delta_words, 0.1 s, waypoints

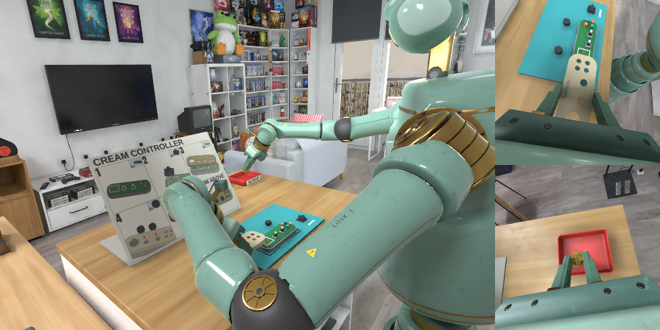R -20 385 1222, -48 82 33, 57 0 82, 22. L -41 387 610, 40 79 46, 77 -2 -64, 57. Base. Camera 1317, -1 29 96, 100 4 0

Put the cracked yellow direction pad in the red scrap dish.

R left 11 down 2 away 18 tipaway 1 cw 3 close 22 L right 0 tipaway 0 close 10 B500500500
